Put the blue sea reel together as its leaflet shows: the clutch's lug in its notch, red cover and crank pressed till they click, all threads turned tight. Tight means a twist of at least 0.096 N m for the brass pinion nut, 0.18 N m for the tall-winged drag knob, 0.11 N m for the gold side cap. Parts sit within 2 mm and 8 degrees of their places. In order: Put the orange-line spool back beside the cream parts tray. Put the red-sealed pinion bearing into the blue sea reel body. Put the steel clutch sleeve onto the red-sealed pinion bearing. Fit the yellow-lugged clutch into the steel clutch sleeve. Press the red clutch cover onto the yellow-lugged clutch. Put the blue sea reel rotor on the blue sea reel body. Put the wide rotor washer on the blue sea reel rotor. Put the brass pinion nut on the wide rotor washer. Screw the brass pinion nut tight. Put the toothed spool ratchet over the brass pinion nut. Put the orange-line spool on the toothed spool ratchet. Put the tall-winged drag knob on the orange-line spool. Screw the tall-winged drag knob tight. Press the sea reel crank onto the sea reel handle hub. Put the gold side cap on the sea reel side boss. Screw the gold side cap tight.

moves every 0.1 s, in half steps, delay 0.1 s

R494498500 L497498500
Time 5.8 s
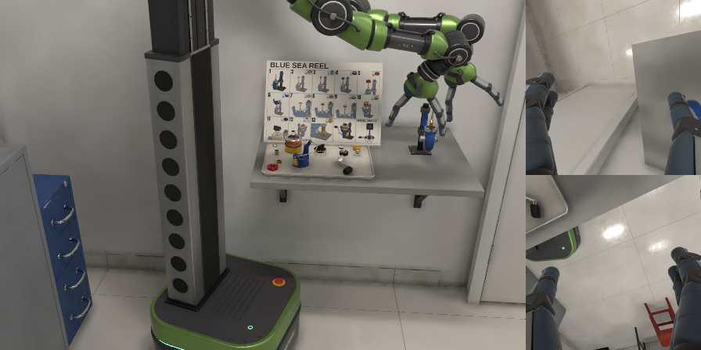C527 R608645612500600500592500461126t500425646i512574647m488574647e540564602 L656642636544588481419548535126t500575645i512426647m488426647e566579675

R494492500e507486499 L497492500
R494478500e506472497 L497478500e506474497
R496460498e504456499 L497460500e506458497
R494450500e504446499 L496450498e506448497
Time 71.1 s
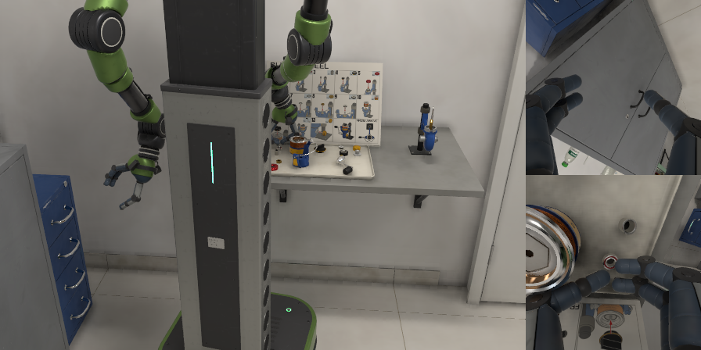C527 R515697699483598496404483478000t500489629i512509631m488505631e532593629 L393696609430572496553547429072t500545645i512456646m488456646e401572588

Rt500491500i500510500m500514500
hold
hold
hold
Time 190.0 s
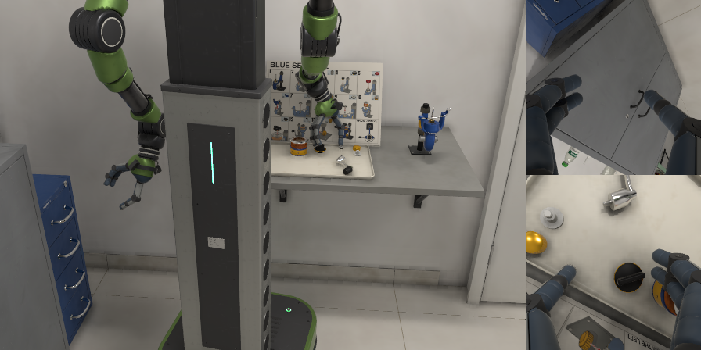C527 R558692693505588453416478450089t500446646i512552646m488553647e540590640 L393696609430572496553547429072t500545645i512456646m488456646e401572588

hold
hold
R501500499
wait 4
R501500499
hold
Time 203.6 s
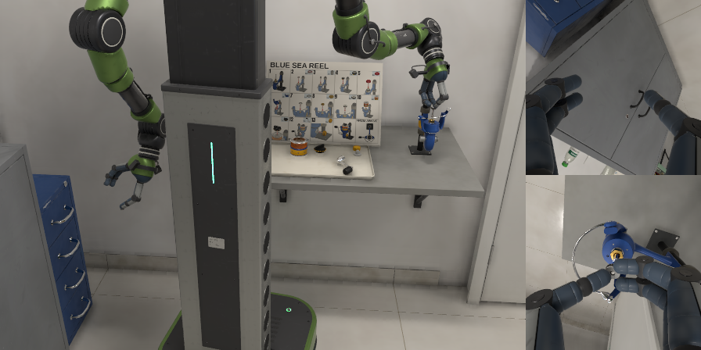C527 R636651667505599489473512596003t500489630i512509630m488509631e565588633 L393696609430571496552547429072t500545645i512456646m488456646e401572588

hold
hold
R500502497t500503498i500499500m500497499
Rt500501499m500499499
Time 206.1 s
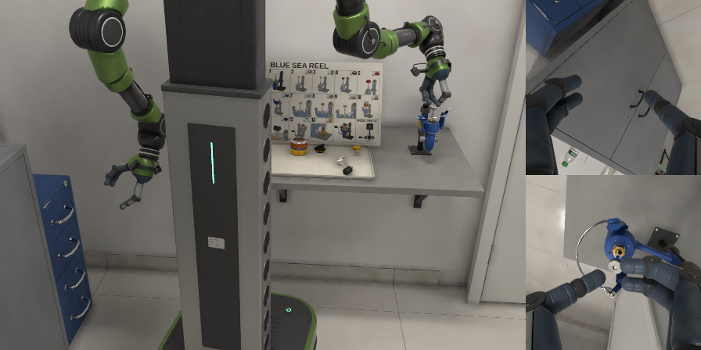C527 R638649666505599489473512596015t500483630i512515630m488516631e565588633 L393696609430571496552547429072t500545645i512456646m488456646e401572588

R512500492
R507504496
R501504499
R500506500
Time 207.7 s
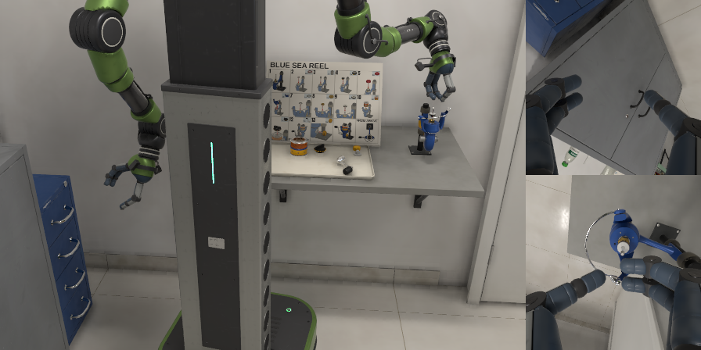C527 R639645665505599489473512596015t500483630i512515630m488516631e566588633 L393696609430571496552547429072t500545645i512456646m488456646e401572588

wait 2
Rt500498503i500502503m500502503
Rt500485512i500514512m500514512
Rt500464518i500536518m500535518
Rt500451513i500548513m500547513
Rt500458504i500543504m500543504
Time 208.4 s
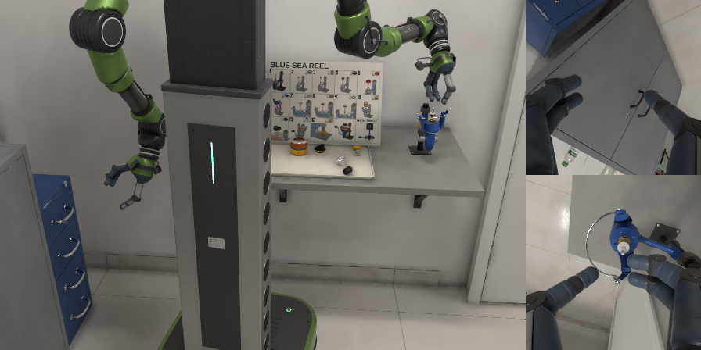C527 R639644665505599489473512596061t500460645i512538646m488538647e566588633 L393696609430571496552547429072t500545645i512456646m488456646e401572588

hold
Rt500489498i500512498m500512498
hold
Rm500502499
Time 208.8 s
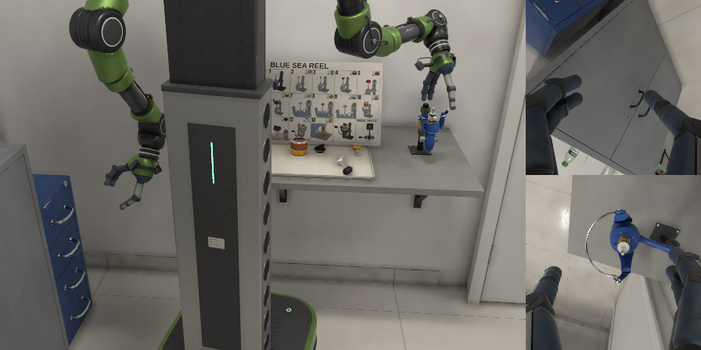C527 R639644665505599489473512596126t500425646i512574647m488573647e566588633 L393696609430571496552547429072t500545645i512456646m488456646e401572588

R499496499500496500500t500508500i500491500m500492500
R497490500500488500500t500512500i500488500m500489500
R479490503500482500500i500489499m500489499
R449496512500484500500t500510499i500490499m500490499
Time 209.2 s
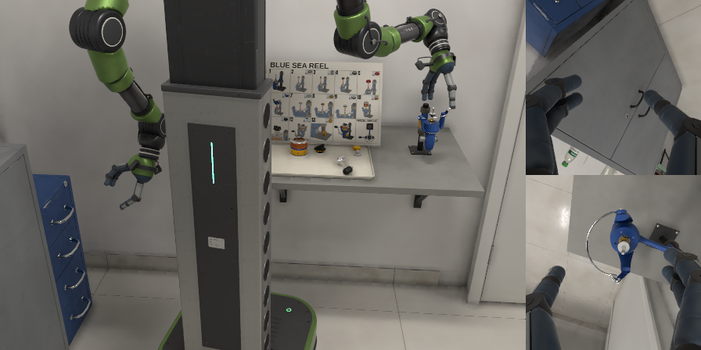C527 R639644665505599489468512594110t500436646i512562647m488563647e565588632 L393696609430571496552547429072t500545645i512456646m488456646e401572588

R413510520503484500500t500510500i500489500m500489500
R384524528503484500500t500511499i500488500m500488500
R367534532504482502500t500511500i500488500m500488500
R360540534503480503500t500511500i500489500m500489500
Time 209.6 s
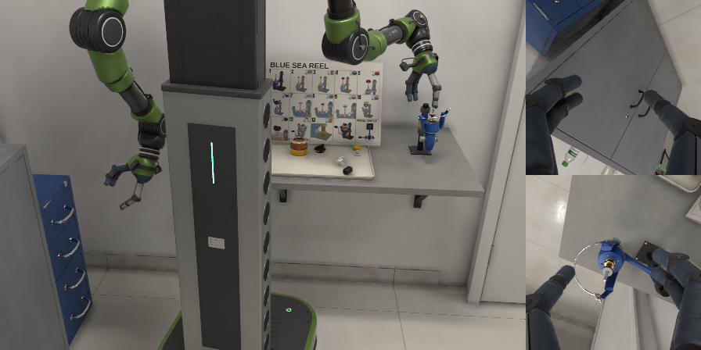C527 R622647669506599491459511591084t500448645i512549647m488549647e554592626 L393696609430571496552547429072t500545645i512456646m488456646e401572588

R360542534504478504500t500505500i500495500m500495500
R360544534504476504500t500505500i500496500m500496500
R360544534504476504500i500497500
R358546535504474504500t500511499i500491499m500491499
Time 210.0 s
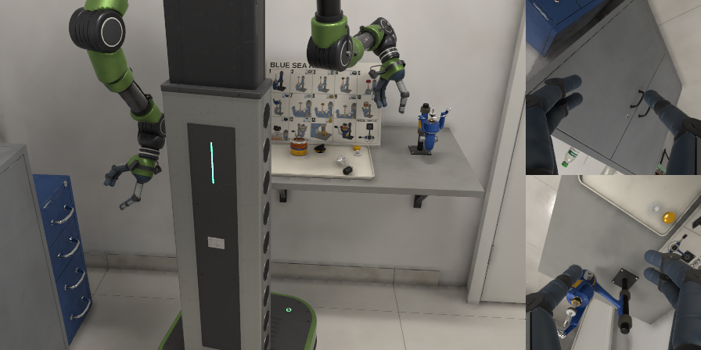C527 R598654675506600493447509584070t500455646i512543647m488543647e544594619 L393696609430571496552547429072t500545645i512456646m488456646e401572588

R358546535505474506500t500503500i500498500m500497500
R358546535505474506500t500499500i500501500m500501500
R360546534505474506500
R360546534504474507500
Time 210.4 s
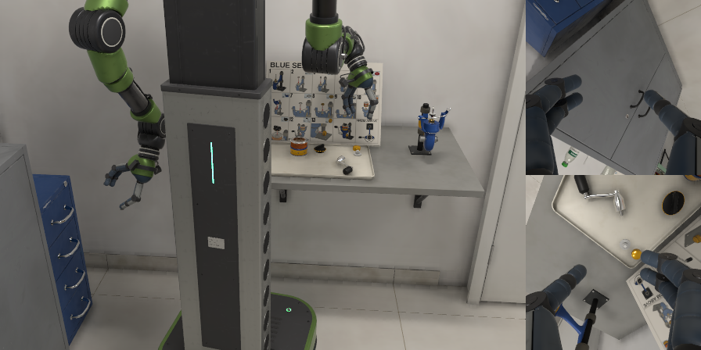C527 R575661680505600496435506576066t500458646i512541646m488541646e540595613 L393696609430571496553547429072t500545645i512456646m488456646e401572588

R360548534504474507500
R360550534504474507500i500501500
R364550535504478507500
R373550533503480506500
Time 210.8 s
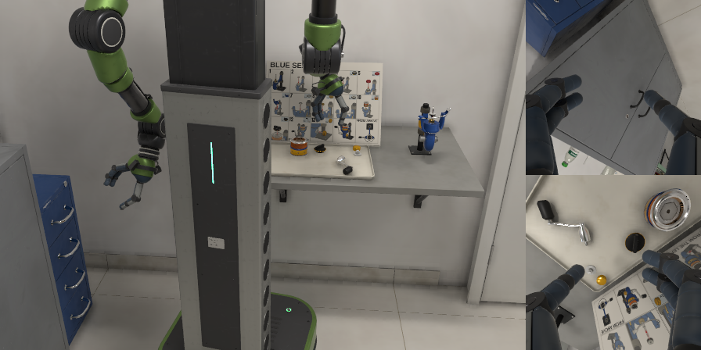C527 R551670686503600498424503565068t500457646i512541646m488542646e539595615 L393696609430571496553547429072t500545645i512456646m488456646e401572588

R388550529503484506500
R408550524503486506500
R434546517
R461540511503494503500
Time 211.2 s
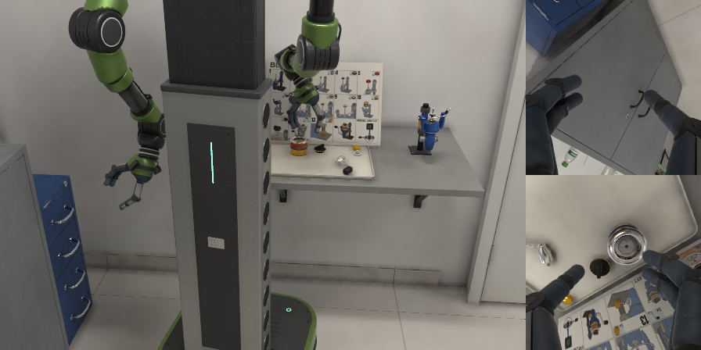C527 R535678690501600499419501559068t500457646i512542646m488542646e537594621 L393696609430572496553547429072t500545645i512456646m488456646e401572588

R481530503
hold
R499506499
hold
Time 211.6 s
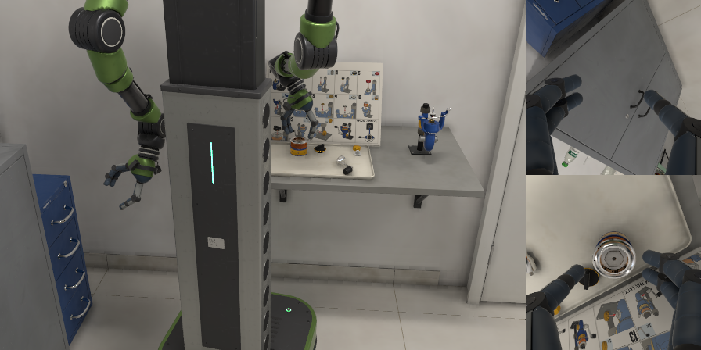C527 R532682690500600500418500558068t500457646i512542646m488542646e536594623 L393696609430572496553547429072t500545645i512456646m488456646e401572588

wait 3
R503500500
hold
R503502500
hold
hold
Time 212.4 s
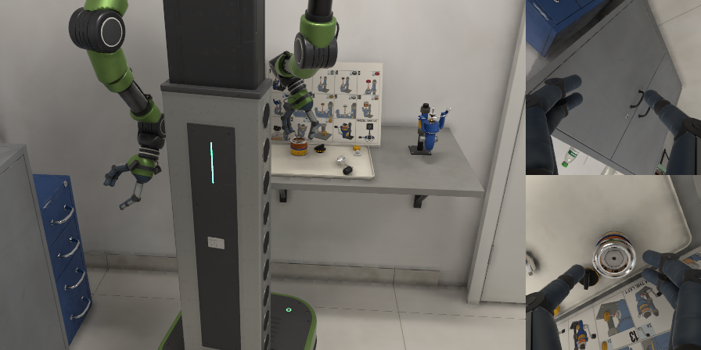C527 R532682690500600500418500558068t500457646i512542646m488542646e536594623 L393696609430572496553547429072t500545645i512456646m488456646e401572588

hold
R500514500
R500528500499500501500
R500534497
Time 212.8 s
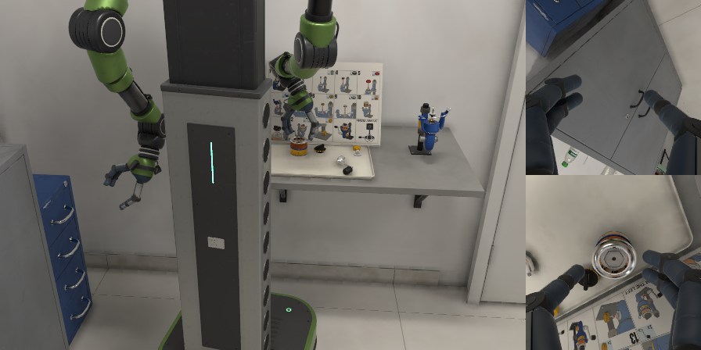C527 R532684690500600500418500558068t500457646i512542646m488542646e536594624 L393696609430572496553547429072t500545645i512456646m488456646e401572588

R501532499
R501526499
R501518499
hold
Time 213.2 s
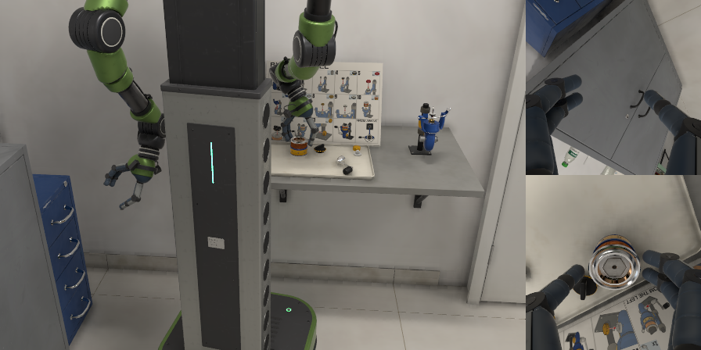C527 R532689690500600500418500558068t500457646i512542646m488542646e535593626 L393696609430572496553547429072t500545645i512456646m488456646e401572588

R500504500
hold
hold
hold
Rt500504500i500496500m500496500
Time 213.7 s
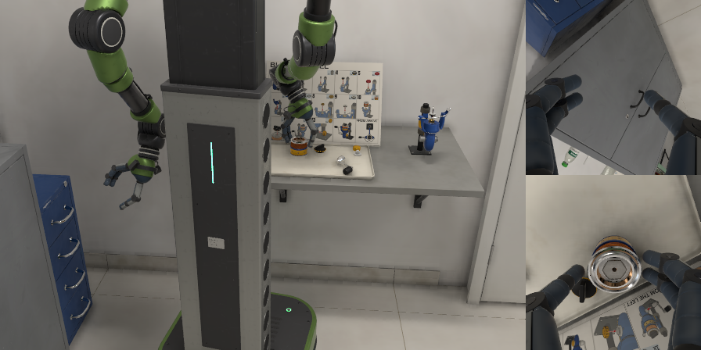C527 R532689690500600500418500558068t500457646i512542646m488542646e535593627 L393696609430572496553547429072t500545645i512456646m488456646e401572588

R500498500501500499500t500507500i500494500m500493500
Rt500504500i500497500m500497500
Rt500503500i500497500m500497500
R501500499t500505500i500495500m500495500
hold
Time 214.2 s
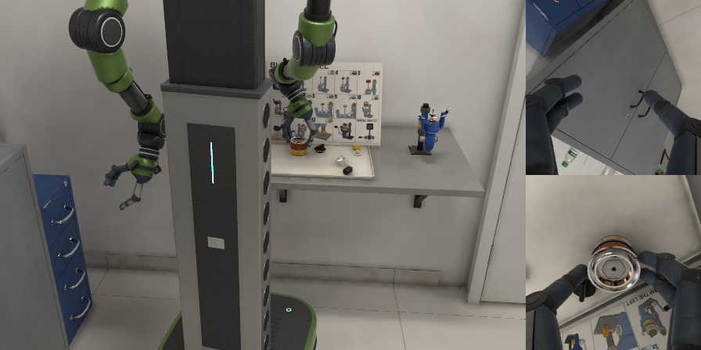C527 R532689690500600500418500558058t500462646i512537646m488537646e535593626 L393696609430572496553547429072t500545645i512456646m488456646e401572588

Rt500505500i500495500m500495500
Rt500502500i500499500m500499500
Rt500505499i500496500m500497500
Rt500508498i500494499m500495499
hold
Rt500508499i500493499m500493499
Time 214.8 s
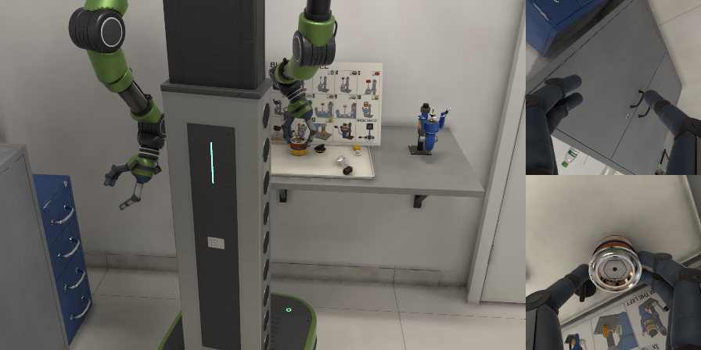C527 R532689690500600500418500558051t500466645i512534647m488534647e535593626 L393696609430572496553547429072t500545645i512456646m488456646e401572588

hold
hold
R500492500
R501482499
R504470499
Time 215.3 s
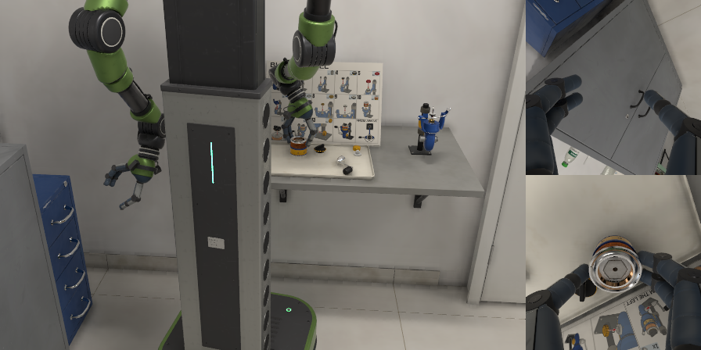C527 R532688690500600500418500558051t500466645i512534647m488534647e535593626 L393696609430572496553547429072t500545645i512456646m488456646e401572588

R513458496
R536448492500504500500
R560438486501508501500
R589432481503512500500
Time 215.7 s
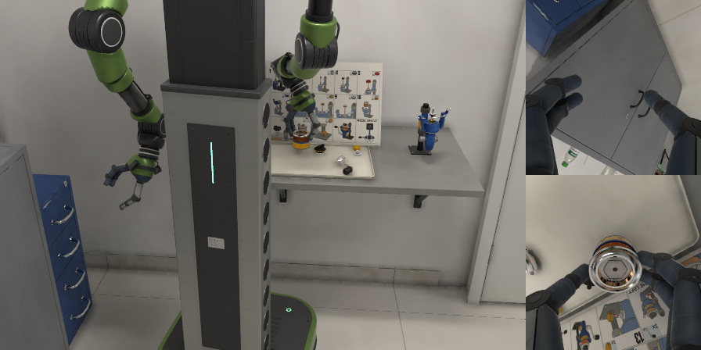C527 R537680690500600500419500559051t500466645i512534647m488534647e537594620 L393696609430572496553547429072t500545645i512456646m488456646e401572588

R609428476504514502500
R624426473504518499500
R630428470504520499500
R632430469504522499500
